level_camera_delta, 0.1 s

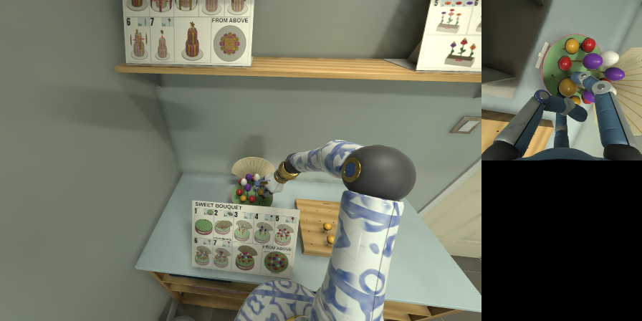R 97 625 513, -39 90 20, 17 -14 97, 36, tips 0 28 103, 23 12 151, -21 11 150. Base. Camera 1628, 0 64 77, 100 0 0

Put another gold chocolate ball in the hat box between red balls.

R499506500500500500485t500500500i495499498m505499499
